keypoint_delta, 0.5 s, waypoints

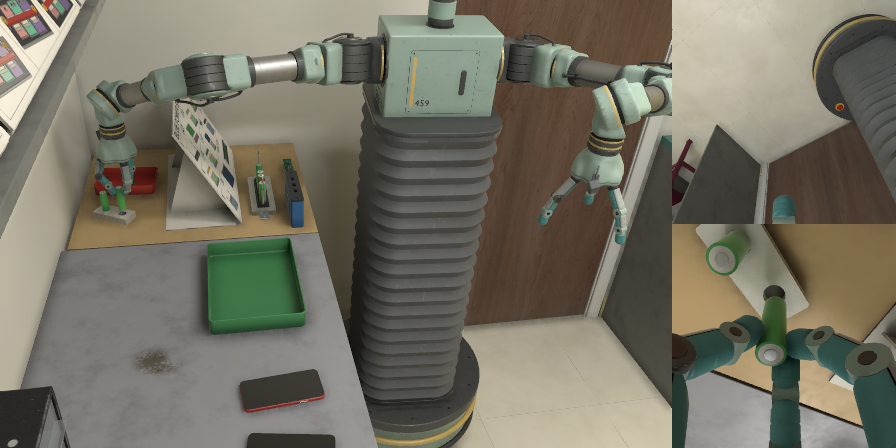R -511 839 1426, 0 100 0, 99 0 15, 10, tips 0 -22 148, 6 5 146, -7 5 146. L 511 671 1081, 0 100 0, -100 0 -9, 142, tips 0 82 147, 71 -41 147, -71 -41 147. Base. Camera 929, 2 54 84, 100 -3 0

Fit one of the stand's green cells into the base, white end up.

R587394352573496534550485536t500513495i495494496m505494496 L500500500 B500500500
